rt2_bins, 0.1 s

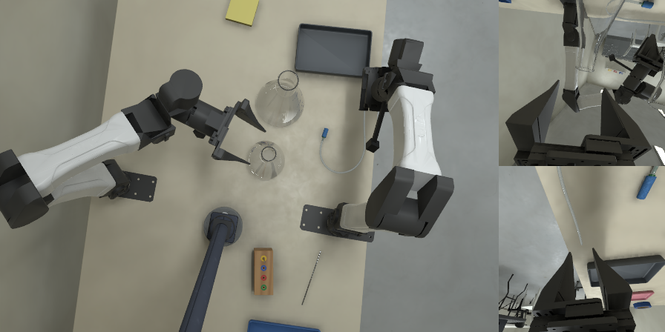R 367 -318 59, 23 0 -97, -12 99 -3, 36. L 199 -40 206, -26 -95 -18, 96 -27 1, 75. Camera 100 -47 984, 7 1 -100, 18 -98 0

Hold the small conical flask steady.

0 128 128 126 128 128 128 132 127 124 123 127 128 127 0
